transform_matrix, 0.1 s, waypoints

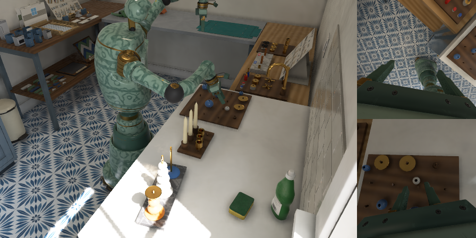R 574 -220 79, 49 -6 -87, -12 -99 0, 41. L 482 307 314, 1 0 -100, 0 -100 0, 110. Base. Camera 312 -1606 945, 1 81 -59, 100 -1 1
right matrix: 0.861 -0.122 0.495 0.574 -0.105 -0.993 -0.063 -0.220 0.499 0.002 -0.867 0.079; gripper: 0.041
left matrix: 1.000 0.003 0.011 0.482 0.003 -1.000 0.000 0.307 0.011 0.000 -1.000 0.314; gripper: 0.110
base: 0.000 0.000 0.000

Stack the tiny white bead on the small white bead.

right matrix: 0.862 -0.125 0.492 0.584 -0.107 -0.992 -0.064 -0.220 0.496 0.003 -0.868 0.062
left matrix: 1.000 0.003 0.003 0.482 0.003 -1.000 0.000 0.308 0.003 0.000 -1.000 0.315
